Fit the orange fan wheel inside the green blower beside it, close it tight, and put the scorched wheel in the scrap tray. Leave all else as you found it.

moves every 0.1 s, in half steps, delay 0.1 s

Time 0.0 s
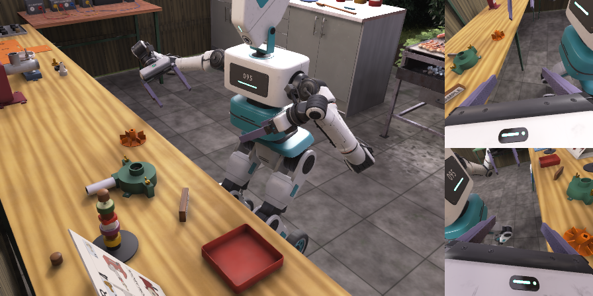C532 R454668610558556441419530449128e438669710 L528669542434559547560503580128e620685525

hold
R500496500 L500496500
R500486500e500486500 L500486500e500486500
R500470500e501470502 L500472500e501470502
R500458500e500458500 L500458500e500458500
R500450500e498454497 L500448500e499452496
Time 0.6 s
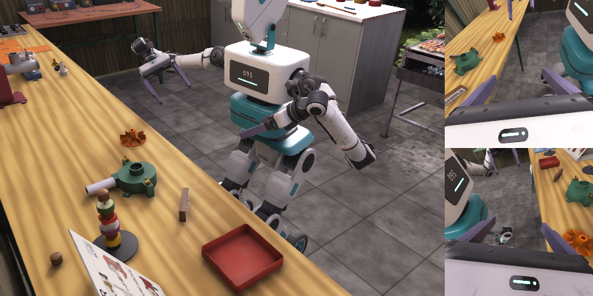C532 R454661610558556441419530449128e438663710 L528662542434559547560504580128e620679525

R500450500e498456497 L500450500e499452496
R500454500e499458498 L500454500e500456497
R500462500e500460500 L500462500e500462500
R500464500e500462500 L500464500e501464502
R500462500e500462500 L500462500e501464502
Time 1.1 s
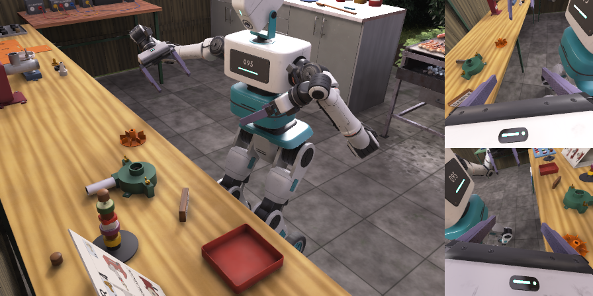C532 R454649610558556441419530449128e437652709 L528650541434559547560503580128e620667524

R500460500e500460500 L500460500e500460500
R500460500e500460500 L500460500e500462500
R500462500e500462500 L500462500e500462500
R500464500e500464500 L500464500e500464500
R500470500e502466503 L500470500e501468504
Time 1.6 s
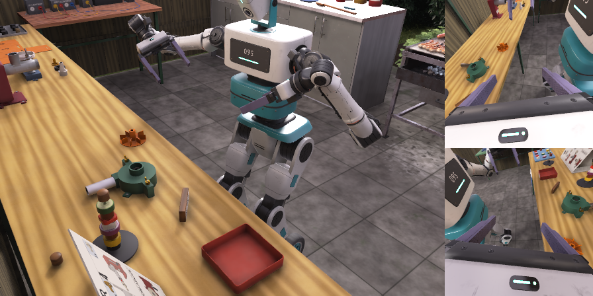C532 R454639610558556441419530449128e437641709 L528640541434559547560503580128e620657524

R500482500e504472505 L500482500e502480509
hold
hold
hold
hold
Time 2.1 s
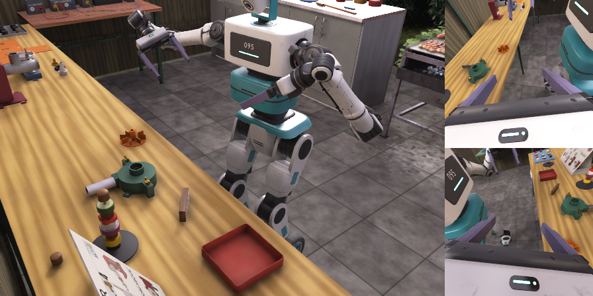C532 R454636610558556441419530449128e438638710 L528637542434559547560504580128e620654525

hold
B504500499
B515500496
B530500492
B544500488
B553499486
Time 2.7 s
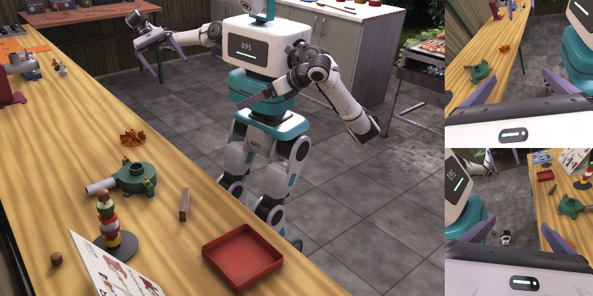C532 R448636606557556440418530450128e431638704 L520637536434559547561504579128e609654516

B555499486
B551499487
B542500489
B529500492
B514500496
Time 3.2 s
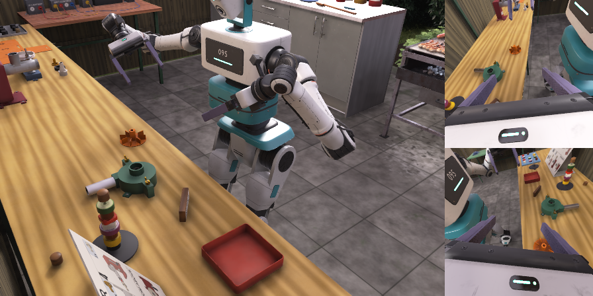C532 R426637592554556438416530454128e416638692 L495638519437559551565503576128e585654496

hold
hold
hold
hold
hold
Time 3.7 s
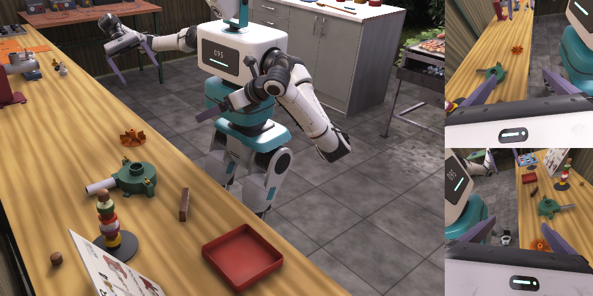C532 R426636592554556437416530455128e416638692 L494637518437559551565504576128e585654495

R500500500
hold
hold
R498512481505498506460 L485510481499490496472
R495528461511496514460 L470522460498478491500
R493544438516496521460 L453534438497464490500
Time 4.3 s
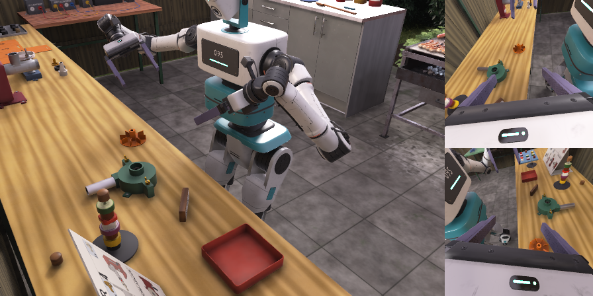C532 R425639588552561441415528454128e413638687 L491640514436561546559502581128e585653495

R492554420519494528500 L443542423499454488500
R491560409523492533460 L436546413497448490500
R490562405526492533460 L435548409497446490500e485498491
R487564404527490535460 L435548409498444494500e474506492
R487564404527490535477e487476369 L435546409498444497500e465514494
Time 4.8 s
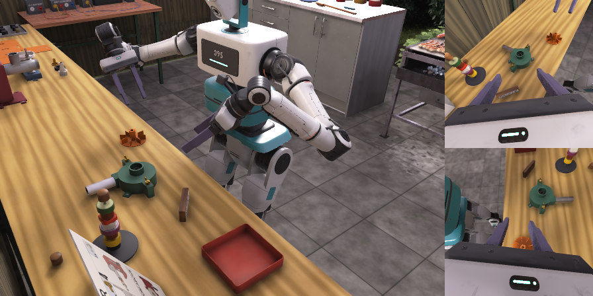C532 R422656564535585461413513452035e403640652 L474652491429569512516499599100e582651492

R488562406527490532500e496464377 L435544409497444500500
R488562406527490532500e506454377 L437542412498446501500
R488562409526488531500e519454377 L446538423498452504500
R486556413525488529500e533458379 L457532437499460506500
R488548426521492524500e541472393 L469520456499472506500
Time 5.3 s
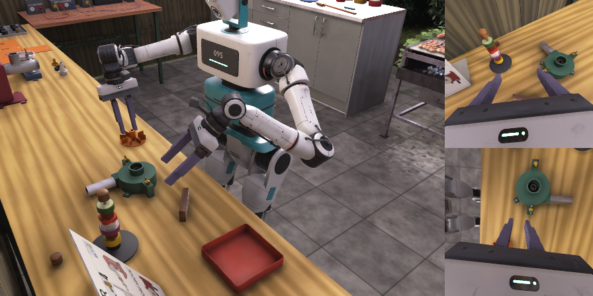C532 R419672538511599489417503444032e406629617 L459663469430568479471500596100e569657492

R492538440517494519500 L480514470498482504500
R494528456513494513500 L489506486
R498518471508496507500 L496500495498496501500
R500510487502498503500
L500500503
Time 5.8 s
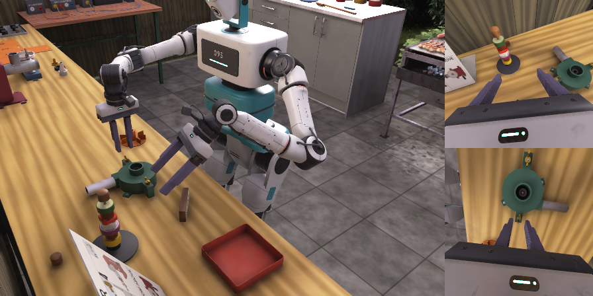C532 R418678528500600501419500441032e415625601 L456665465431567472463500593100e567659493

R500502500
hold
hold
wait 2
R500518500
R500534500500498500500
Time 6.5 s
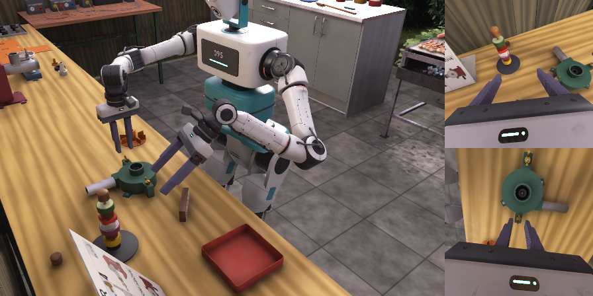C532 R418680528500600500420500441032e415626602 L456665465431567472463500593100e567659493

R500542500
R502540499
R502532499
R500520500500500500468
R500512500
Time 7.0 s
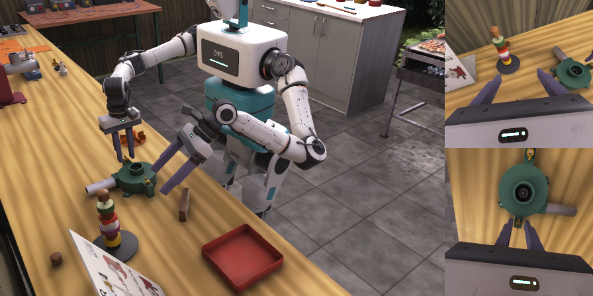C532 R418689528500600500420500440032e415630602 L456665465431567472463500593100e567659493

hold
hold
hold
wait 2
R498500497500454500500
R498500497500408500500
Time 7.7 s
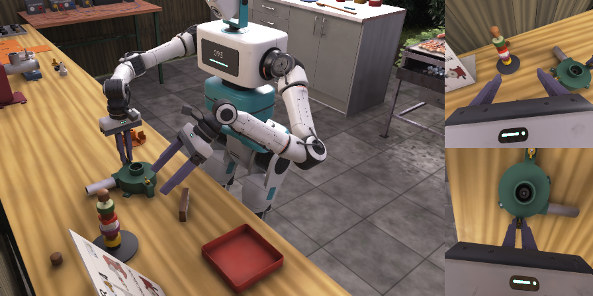C532 R418690528500600500423501437013e415630602 L456665465431567472463500593100e567659493

R497500500498390501500
R494500499498388501500
R494500499498388501500
R493500498498396501519
R492500496498434501500
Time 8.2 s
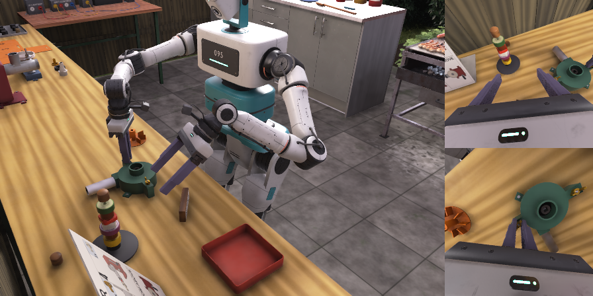C532 R419690528500600501513501401013e414628603 L456665465431567472463500593100e567659493

R494500495
R494500495498496501500
hold
hold
R504498502
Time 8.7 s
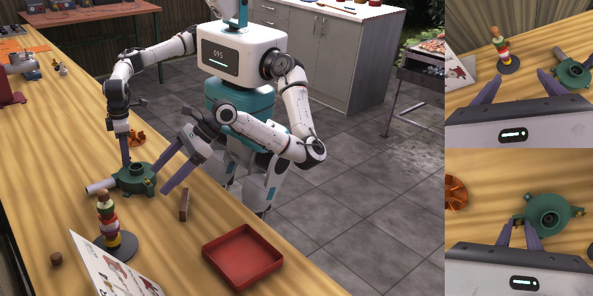C532 R417690528500600500532500405032e414627603 L456665465431567472463500593100e567659493

R513494507
R523492517
R524494532e485514527
R513498543e480514536
R490500540
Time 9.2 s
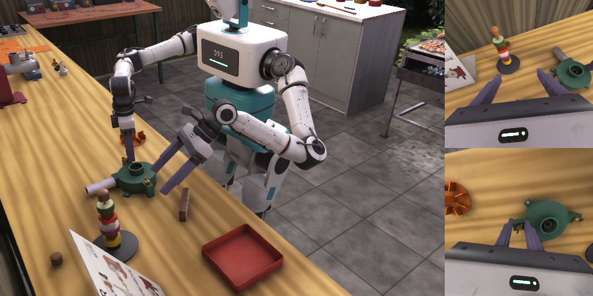C532 R422688533499600500532500405032e411629608 L456665465431567472463500593100e567659493

R469500532
R447500510
R437500488
R450500468
R479500456500500500500
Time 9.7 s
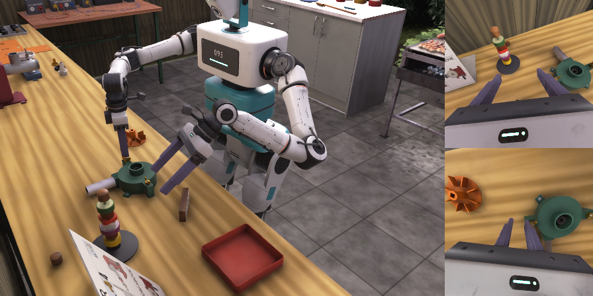C532 R411688536500600500532500405032e410628609 L456665465431567472463500593100e567659493

R510498457
R532498466
R553500490
R561500514
R548500533
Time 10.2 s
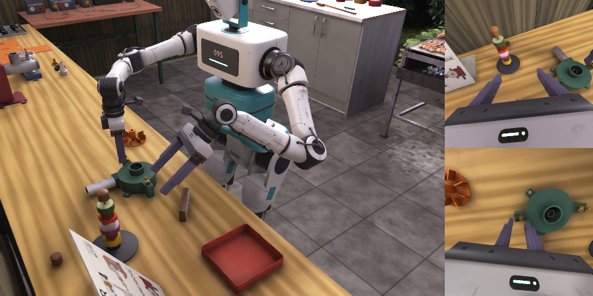C532 R418688529500600500532500405032e414628604 L456665465431567472463500593100e567659493

R520500543
R492500542
R470500533
R447500510
R437500488
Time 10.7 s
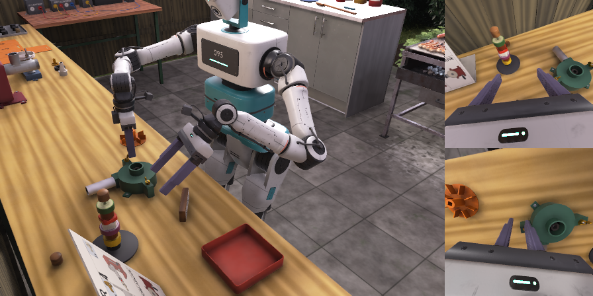C532 R418688538500600500532500405032e409629612 L456665465431567472463500593100e567659493

R448500469
R477500457
R507500457
R532498466
R553500490
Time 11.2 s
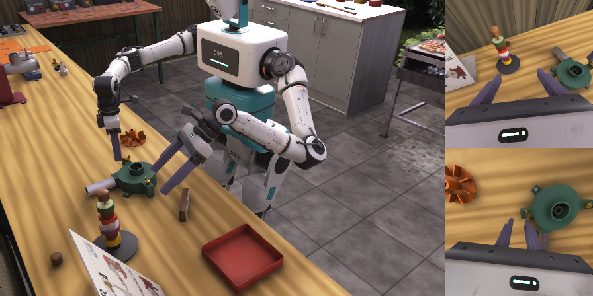C532 R412688529500600501532500405032e414626603 L456665465431567472463500593100e567659493

R561500514
R548500533
R521500544
R492500542
R467500533e483506531
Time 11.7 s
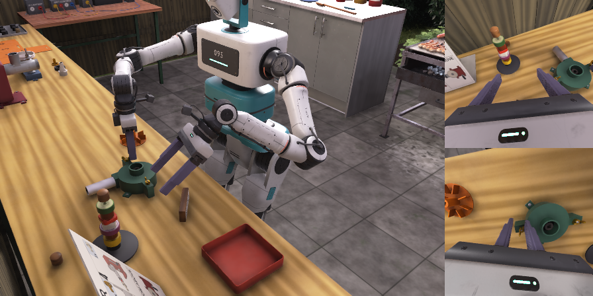C532 R422688535500600499532500405032e410628610 L456665465431567472463500593100e567659493

R447500510e494504512
R437500488
R448500469
R479500456
R509500455
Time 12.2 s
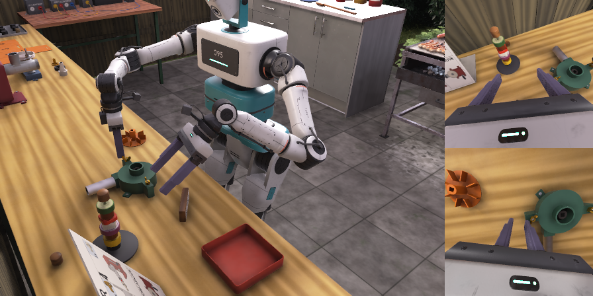C532 R410688533501600500532500405032e412627606 L456665465431567472463500593100e567659493

R530500467
R551500491
R563498512
R550500532
R520500545
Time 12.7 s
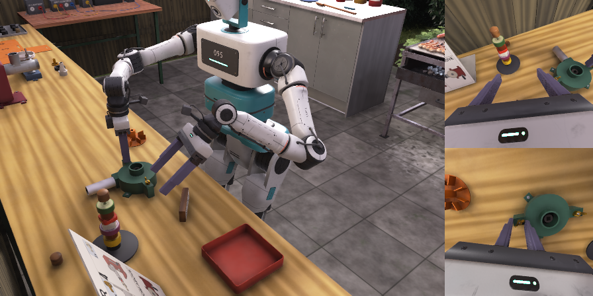C532 R421688530500600500532500405032e413628606 L456665465431567472463500593100e567659493

R490500543
R467500533
R447500510
R437500488
R450500468
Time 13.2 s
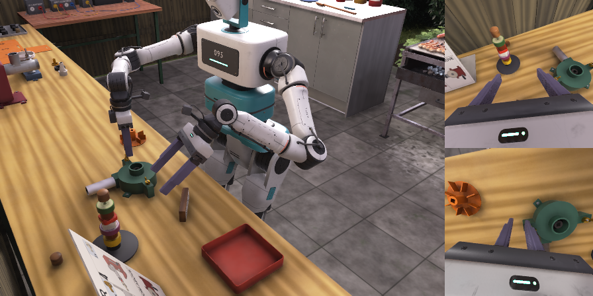C532 R414688537500600500532500405032e409628611 L456665465431567472463500593100e567659493

R480500457
R510500457
R530500467
R547500489
R553498513
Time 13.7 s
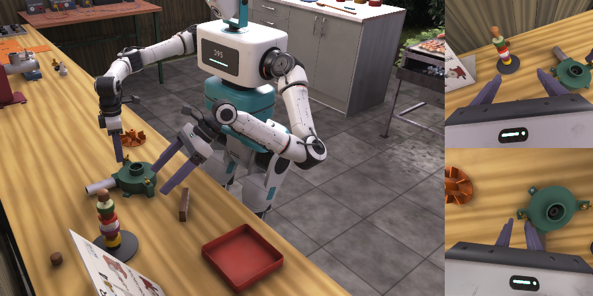C532 R414688528500600500532500405032e414627603 L456665465431567472463500593100e567659493

R539498531
R520500535
R503502508
R492502476
R483504468
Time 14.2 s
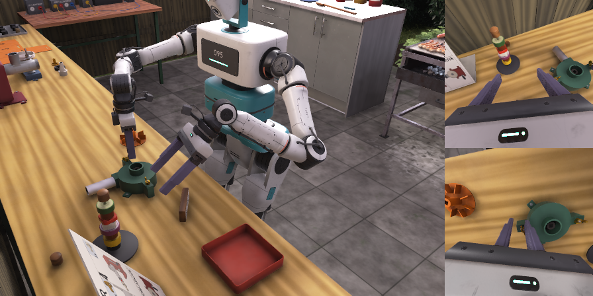C532 R421688532500600500532500405032e413628605 L456665465431567472463500593100e567659493

R482508476
R486506488
R495502496
hold
hold
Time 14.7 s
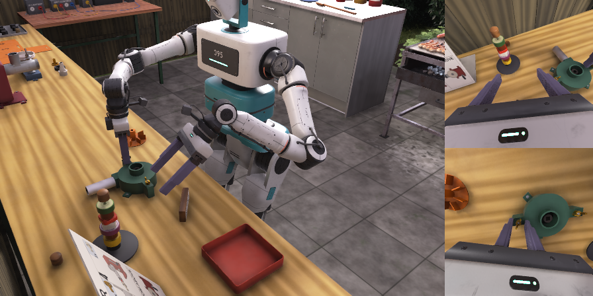C532 R418689528500600500532500405032e414627603 L456665465431567472463500593100e567659493

R500502500500524500500
R500502500500542500468
R500500500500532500500
hold
hold
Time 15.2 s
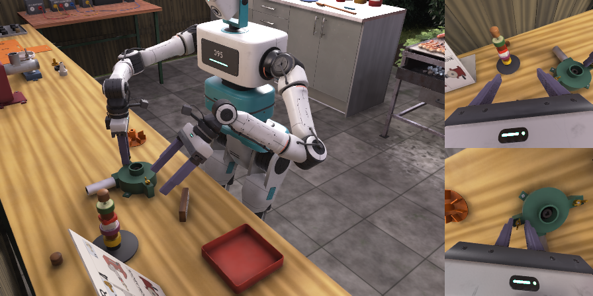C532 R418689528500600500511500401032e415628603 L456665465431567472463500593100e567659493

hold
hold
R500500497500498500500
R500496497500486500500
R500492497498476501500
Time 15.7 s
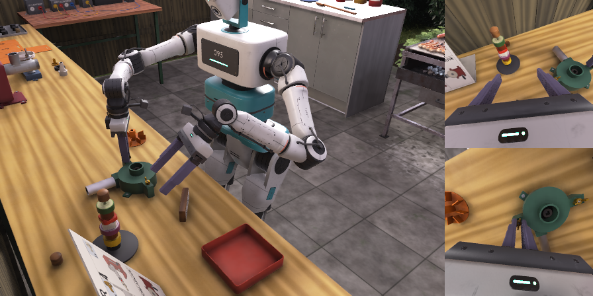C532 R418689528500600501513501401013e415628602 L456665465431567472463500593100e567659493

R500490497498482501500
hold
R500492497499498498500
hold
hold
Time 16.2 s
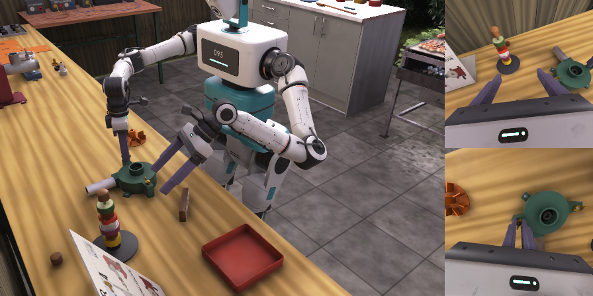C532 R418688528500600500523500403013e414627603 L456665465431567472463500593100e567659493

R500478500500502500500 L496502508495508491460
R500462507498508501500 L491504517491516482460
R497478525500524500500 L485504527489524473460
R494506545502542499500e478520537 L483506533487532467500
R493522553502552499500 L481508537488538464460
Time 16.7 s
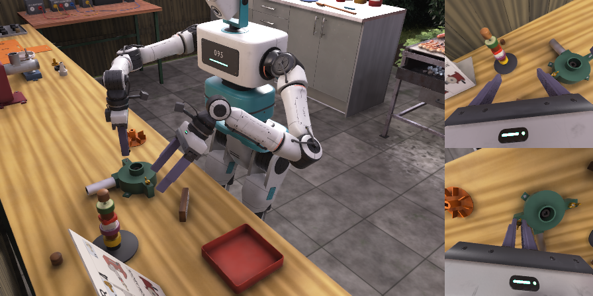C532 R417683532500600500511500401013e411627607 L454666470438575477477511597084e557654489

R494526555500554500500 L482512539489540466460
R494526555500554500500 L482512539490540467472
R494528555502554499500 L482512539492542466500
R493534550502550499500 L482514539492542466500
R494540542502542499500 L482518539493542468500
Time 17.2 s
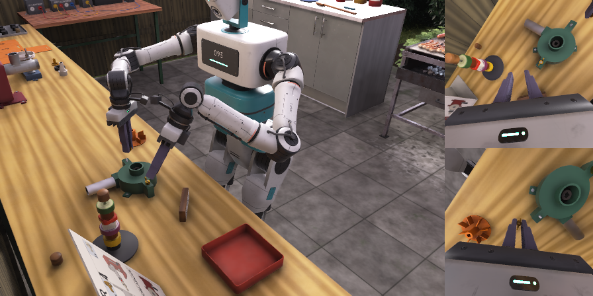C532 R416691546500600500461500408013e405634622 L449669480459591489521522595032e539645487

R497542525500526500500 L482520536496542468500e440460503
R500540510 L482520536496544468500e444448503
R501532502 L484520535497544470500e444444505
R499522498 L486522534498542471500e443448511
R500512500 L486520531501538474500e445458517
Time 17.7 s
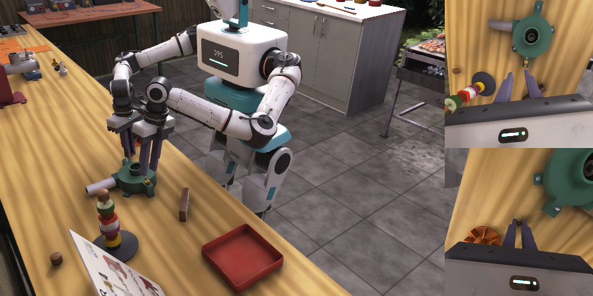C532 R415701551500600500447500415013e405638625 L444675490485599496563513577032e523632489

R500504500500500500500 L488516527504532479500e453466518
L490512520505524486500e467480516
L494508512504516492500e479492511
L498504507e491496505
L498502501499502498500
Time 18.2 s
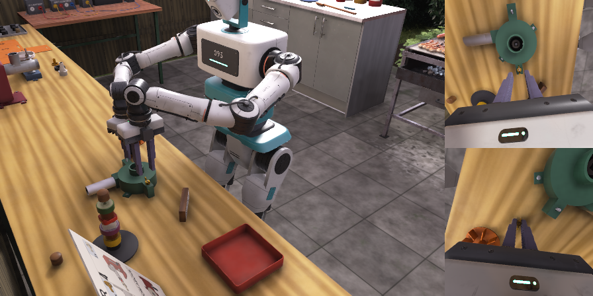C532 R415701551500600500447500415013e405638625 L442678496500600501580499560032e515627493

hold
L500500500
hold
hold
hold
R500502500500500500519 L500518500
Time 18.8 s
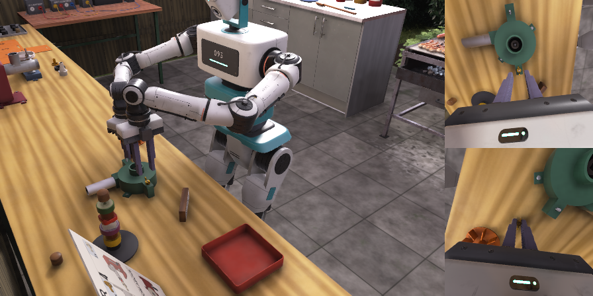C532 R415701551500600500447500415013e405638625 L442678496500600500581500559032e515627493

L498536501
L498542501
L500540500501502502500
L500532500
R502496499 L500522500500500500468
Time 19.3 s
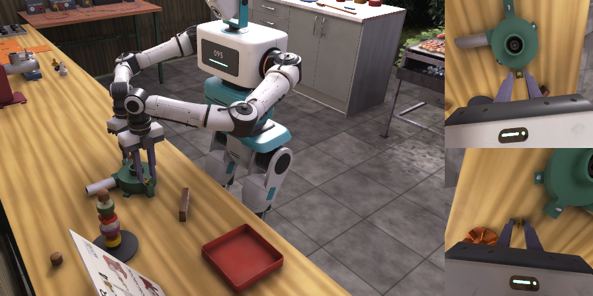C532 R415702551500600500447500415032e405639625 L442688496500600500581500559032e516632493

R500480500 L498512501
R500460500 L500506500
R500448500
R500446500
R500458500
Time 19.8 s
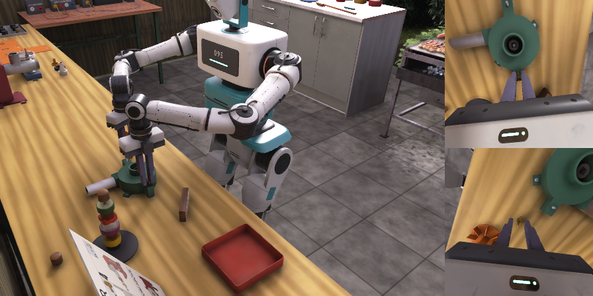C532 R415693551500600500447500415032e404634625 L442690496500600500581499559014e516633493

R499472498
R500488500
R500496500
hold
hold
L499502498500454500500
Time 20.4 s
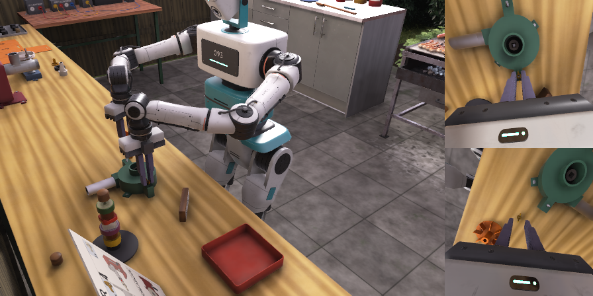C532 R415687551500600500447500415032e404632624 L442690496500600501581500559014e516633493

L499502498500408500500
L499502498500390500500
L500502500500390500500
L500502500499390498500
L500502500499398498519e498516507
